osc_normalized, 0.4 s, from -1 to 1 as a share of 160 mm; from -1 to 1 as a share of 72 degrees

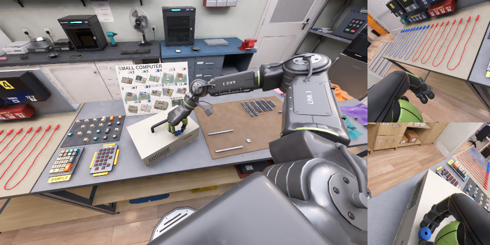R 416 -179 113, 0 0 -100, 4 100 0, 14, tips 14 29 124, 24 59 126, 7 57 126, -10 43 56, -22 42 51. L 346 469 218, 0 0 -100, -82 -57 0, 39, tips 15 -20 124, 23 -74 126, 6 -74 125, -10 -40 66, -21 -39 60. Base. Head -28 48. Camera 92 -36 571, 59 -31 -74, -47 -88 0

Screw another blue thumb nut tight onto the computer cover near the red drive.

[-0.007, -0.004, -0.004, -0.002, 0.003, 0.494, 0.34, -0.003, -0.065, 0.007, 0.002, 0.086, 0.001, -0.001, 0.097, 0.001, -0.001, -0.009, 0.025, -0.003, -0.004, 0.022, 0.000, -0.003, 0.001, 0.000, 0.000, 0.000, 0.17, 0.000, 0.000, 0.000, 0.000, 0.000, 0.000, 0.000, 0.000, 0.000, 0.000, 0.000, 0.000, 0.000, 0.000, 0.000, 0.000, 0.000, 0.000, 0.000, 0.000]
